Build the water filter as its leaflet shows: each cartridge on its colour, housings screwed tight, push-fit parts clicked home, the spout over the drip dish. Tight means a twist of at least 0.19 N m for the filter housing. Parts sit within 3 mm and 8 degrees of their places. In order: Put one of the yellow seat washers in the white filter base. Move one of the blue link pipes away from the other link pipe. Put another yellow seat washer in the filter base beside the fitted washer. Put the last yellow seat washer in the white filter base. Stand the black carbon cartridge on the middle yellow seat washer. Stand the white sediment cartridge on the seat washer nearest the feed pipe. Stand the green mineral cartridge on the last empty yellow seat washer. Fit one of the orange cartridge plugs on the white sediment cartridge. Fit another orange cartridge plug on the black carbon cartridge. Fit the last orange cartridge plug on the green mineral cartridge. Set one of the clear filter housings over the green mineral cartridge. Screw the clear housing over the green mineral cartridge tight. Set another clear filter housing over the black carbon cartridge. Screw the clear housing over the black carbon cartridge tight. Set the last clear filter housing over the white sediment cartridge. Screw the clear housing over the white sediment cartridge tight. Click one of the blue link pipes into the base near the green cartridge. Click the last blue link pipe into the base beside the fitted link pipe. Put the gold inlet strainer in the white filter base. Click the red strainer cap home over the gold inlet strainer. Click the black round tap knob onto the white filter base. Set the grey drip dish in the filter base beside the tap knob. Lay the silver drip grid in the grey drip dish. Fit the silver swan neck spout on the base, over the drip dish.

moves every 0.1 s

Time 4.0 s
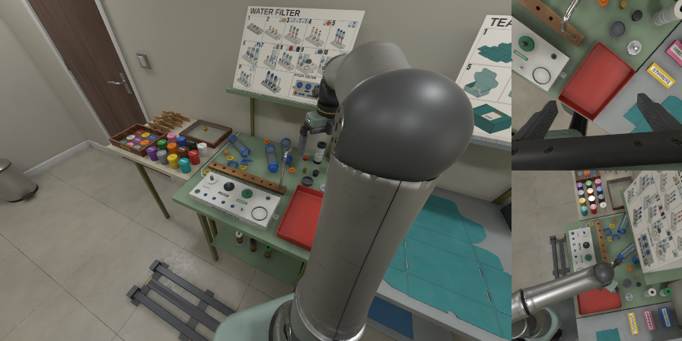C544 R550597375500600500596500528110e530524288

hold
B501502497
B505506488
B511512476
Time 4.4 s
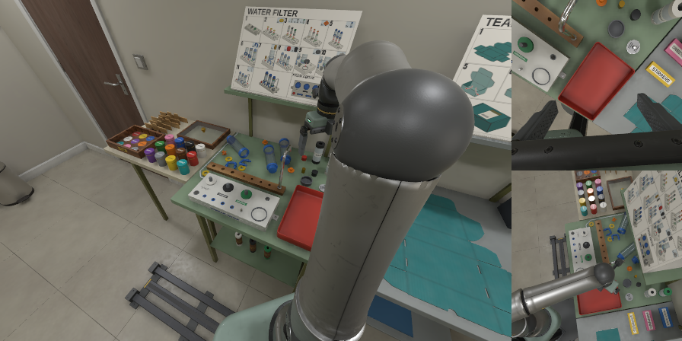C544 R550597375500600500596500528110e531524287

B517518465
B521524455
B524531445
B527536437
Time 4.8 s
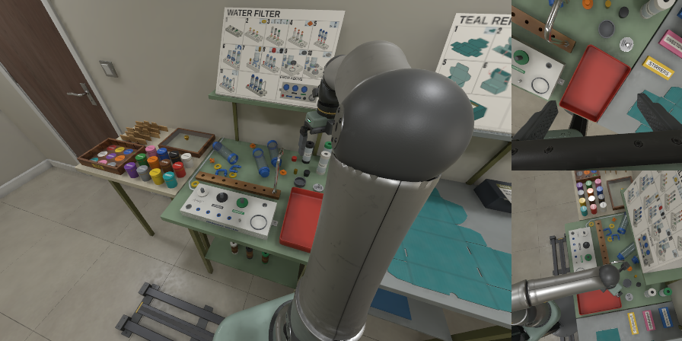C544 R550597375500600500596500528110e532524287

B527541432
B526545428
B526548425
B523550424
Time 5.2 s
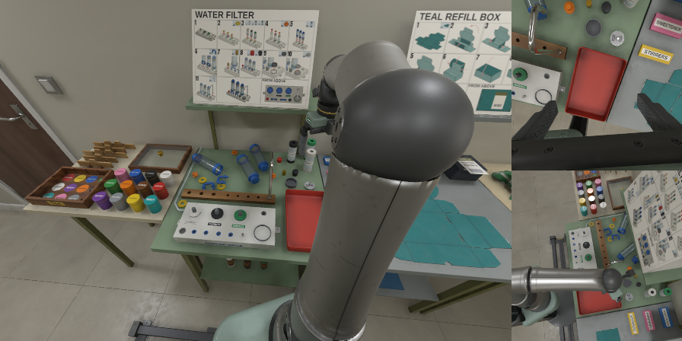C544 R550597375500600500596500528110e533524287

B519550426
B516549429
B512546434
B508541441
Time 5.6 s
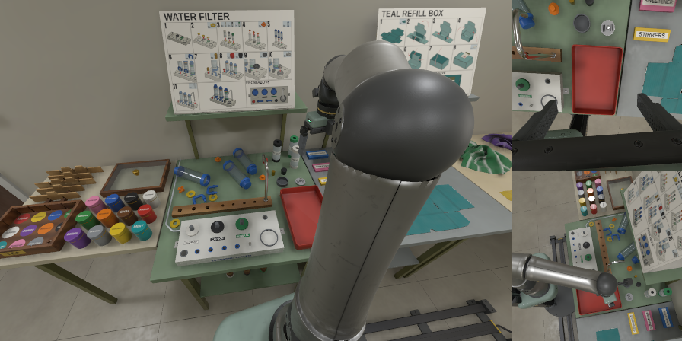C544 R550597375500600500596500528110e532524288

B505535449
B503528459
B501521469
B500513480
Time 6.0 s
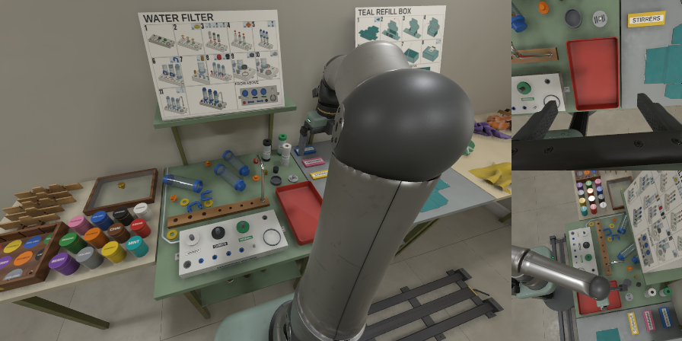C544 R550597375500600500596500528110e531524288

B500505491
hold
hold
hold
hold
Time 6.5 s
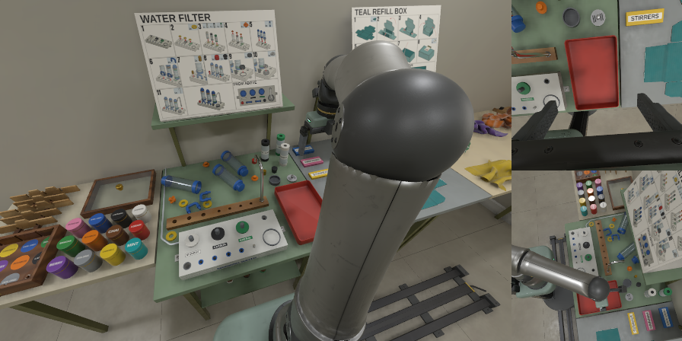C544 R550597375500600500596500528110e530524288

hold
R500502500
R500507500e500507500
R500515500e500516500
R500522500e500521500
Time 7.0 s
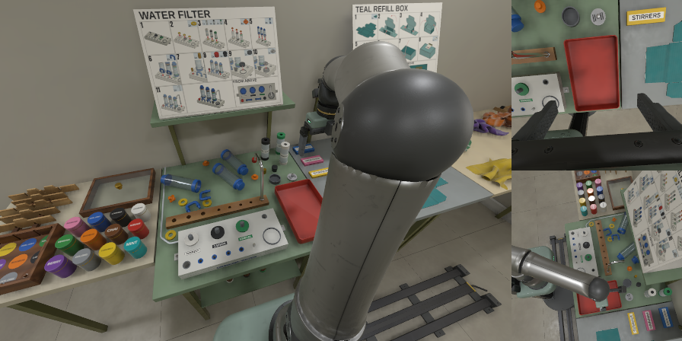C544 R550598375500600500596500528110e530524288

R500526500e500521501
R500524500e500520501
R500520500e500520500
R500518500e500520500
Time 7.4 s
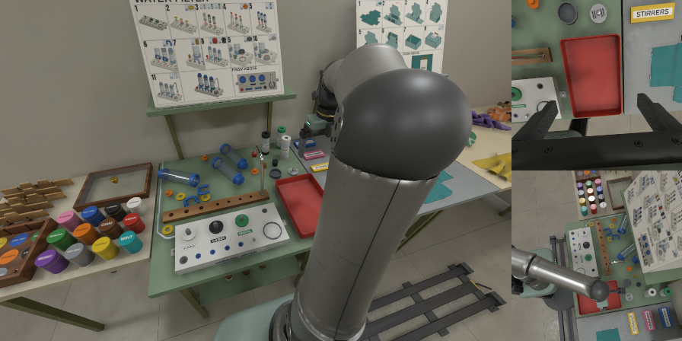C544 R550599375500600500596500528110e530524288

R500517500e500520499
R500512500e500519499
hold
hold
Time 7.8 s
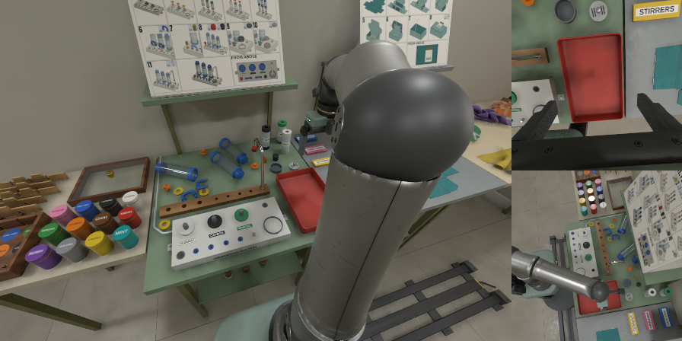C544 R550597375500600500596500528110e530524288

hold
hold
R500501500
R495503499500499500496
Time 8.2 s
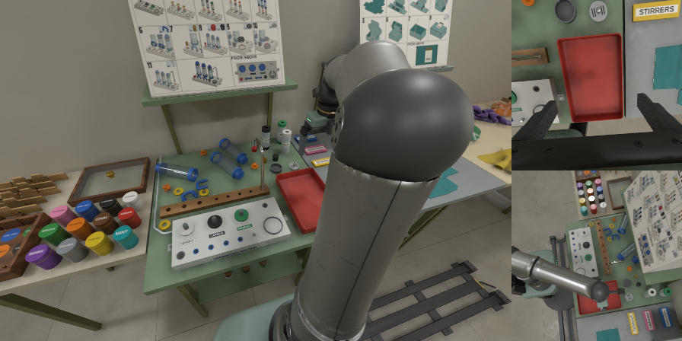C544 R550597375500600500596500528110e530524288

R481509494500497500500
R465514489500495500495
R454518486500493500500
R448522485500491500495
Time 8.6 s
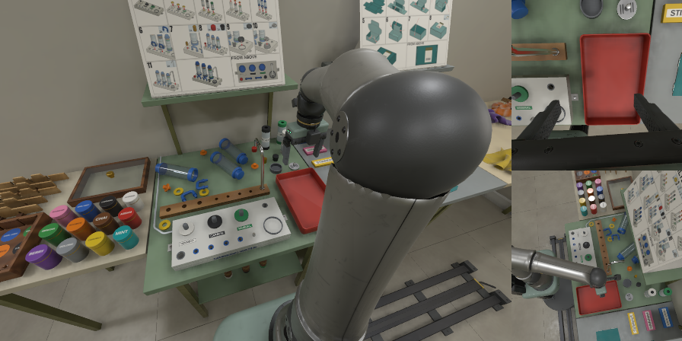C544 R533604370500600500593500537096e529523283

R445523485500491500500
R445523486500491500494
R445523489500491500500
R444523492500491501495
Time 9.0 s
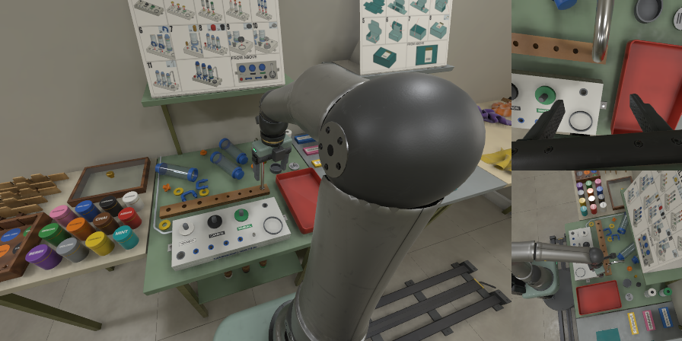C544 R509615364501600500587499550085e526523281

R443524495500491501500
R443524498500491500494
R444524500500491500500
R444523501500491501494
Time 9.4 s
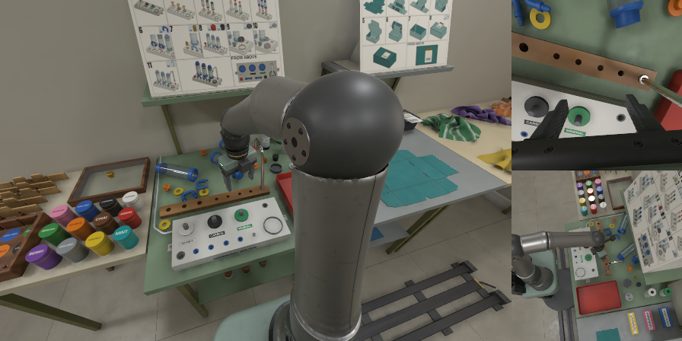C544 R483625363501600500579500561073e519525289

R444522502500491501500
R443520504500491500495
R442516508500491500500
R441511511500491501494
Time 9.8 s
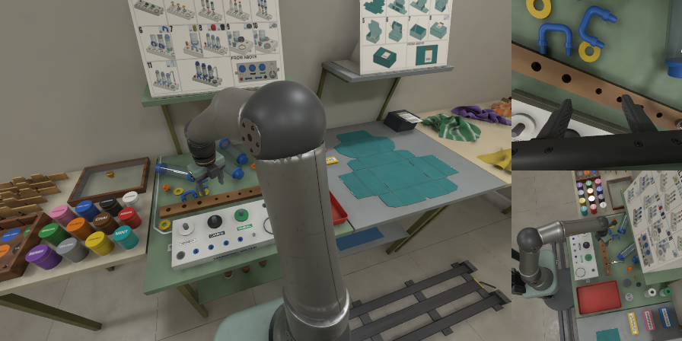C544 R457633366501600500570500572062e508531301

R441507514500491501500
R442503517500491500495
R442500519501491500500
R447500518501492501497
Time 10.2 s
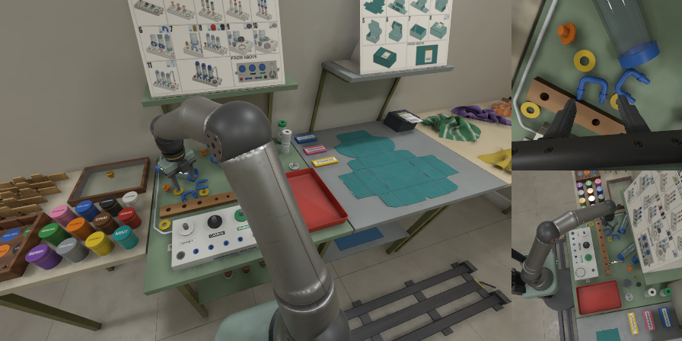C544 R431634373501600500559500581054e494542313

R459507514500494501500
R474512509500496500500
R488508504
hold
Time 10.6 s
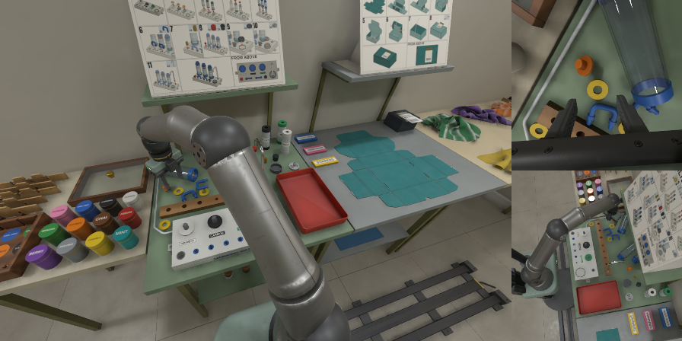C544 R422638376501600500555500583054e485551319

hold
hold
hold
R501512500
R501524501
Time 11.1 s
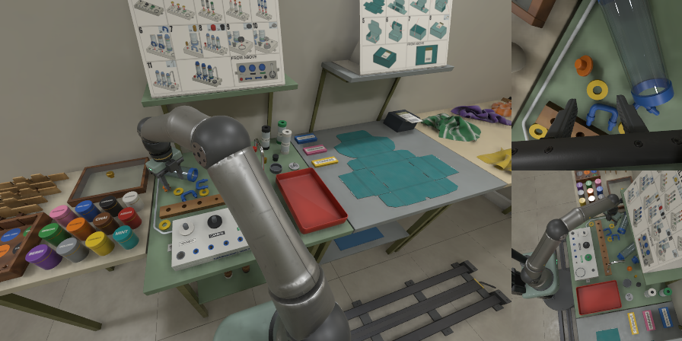C544 R422639376500600500555500583054e485551319

R500528501
R500524500
R500517499500499501500
R500510500
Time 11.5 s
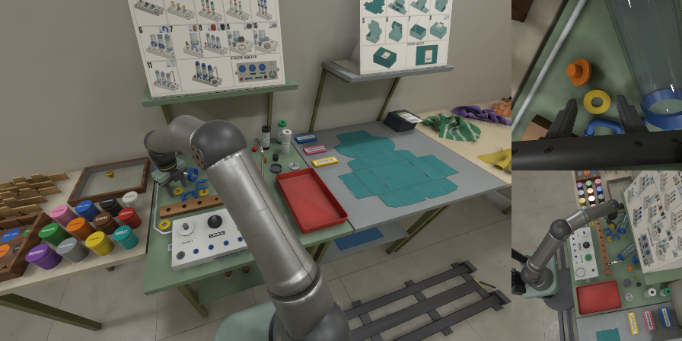C544 R422650376500600500555500584054e484554321

R501504500
R500502500
hold
R500500500500500500481
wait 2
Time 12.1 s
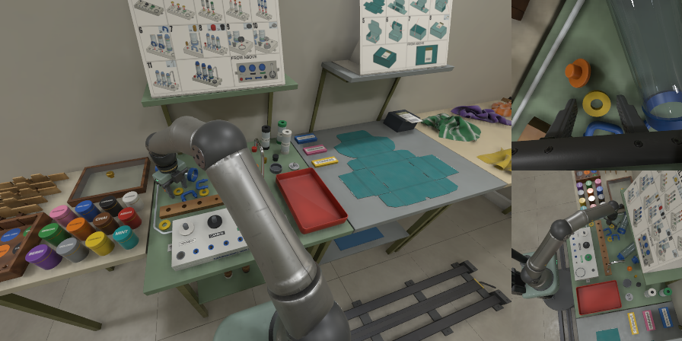C544 R422651376500600500555500584054e483555321

hold
hold
hold
hold
hold
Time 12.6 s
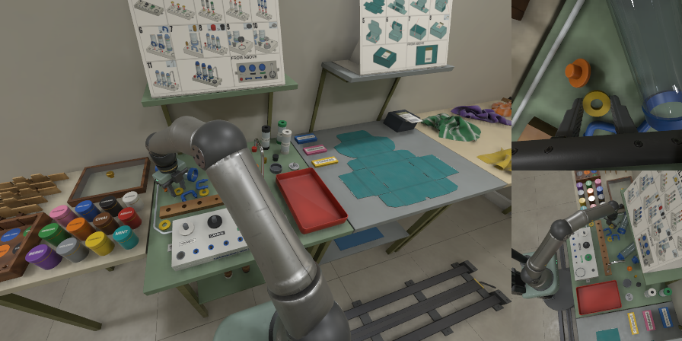C544 R422651376500600500555500584037e483555321

R500492500
R502483498500501500500
R510473491500502500500
R519469483500502500500
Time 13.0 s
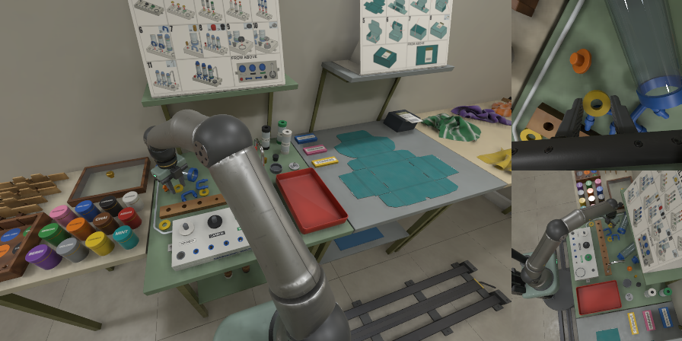C544 R425642373500600500556500583037e486551318

R528469475500503500500
R535475469500504500500
R538480466500504500500
R539484464499504499500
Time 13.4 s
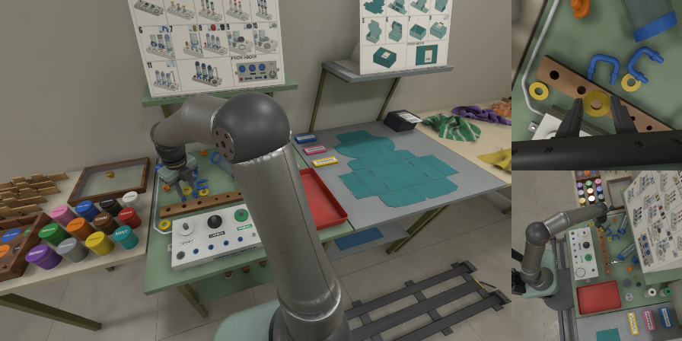C544 R441632360499600500561500579037e499536305

R540488464499505499500
R541492464500505500500
R541498463500504500500
R538503465499504500500
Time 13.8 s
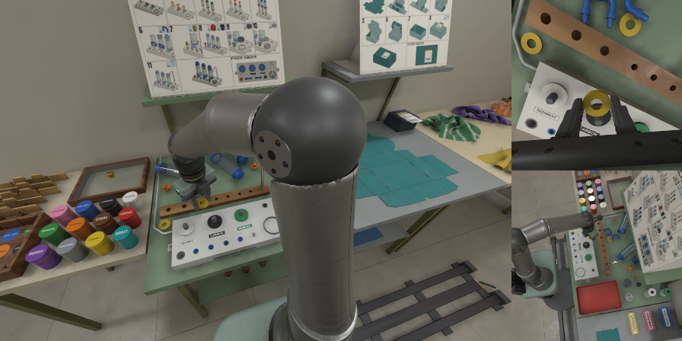C544 R459630344499600501566500575037e512526289

R530508473499503499500
R520512482499502499500
R510509491
hold
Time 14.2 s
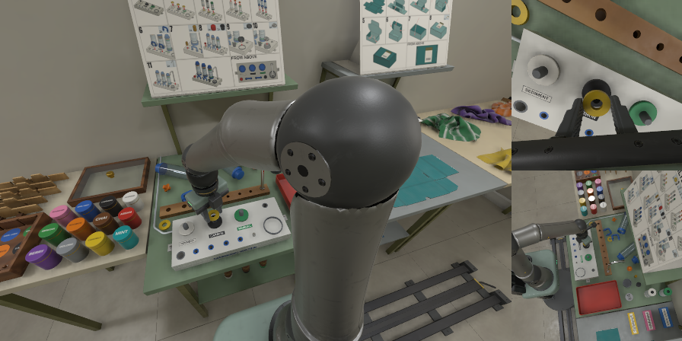C544 R466633337499600500568501573037e517524281

R500500500500500500500
hold
hold
R500505500
R499510500501500500500
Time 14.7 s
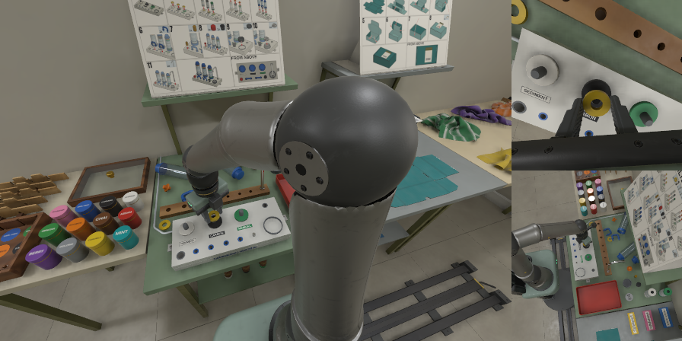C544 R466635337499600500568500573037e517524282

R499512500
R500511500
R500510500
R500509500
